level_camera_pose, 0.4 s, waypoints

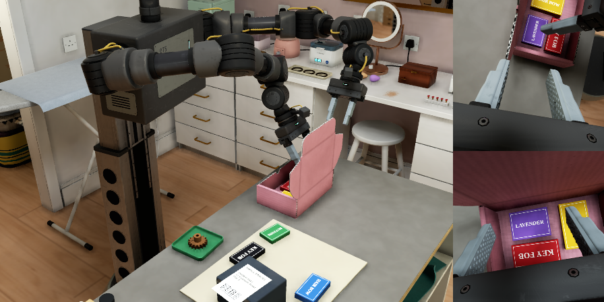R 226 754 1361, 44 83 -34, -60 -1 -80, 83. L 332 673 1459, -32 83 -46, -81 1 59, 45. Base. Camera 881, -1 47 88, 100 2 0
R556688590544583466440499420083 L583668615468583454419501559045 B500500500

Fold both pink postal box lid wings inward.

R547677578545588486482493402054 L590671610471589464422500563034
